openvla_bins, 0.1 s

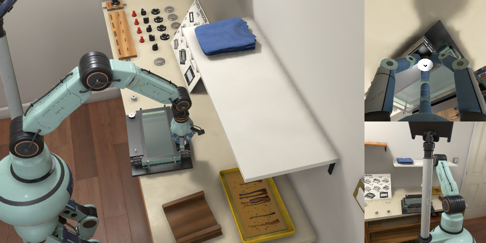R 2 88 1831, 4 68 73, -88 37 -30, 23, tips 0 -19 147, 17 9 146, -17 10 146. Base. Camera 1491, -3 -68 -73

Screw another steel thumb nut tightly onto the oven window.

128 128 128 128 123 123 18 128 123 130 133 130 130 123 131 130 128 128 128
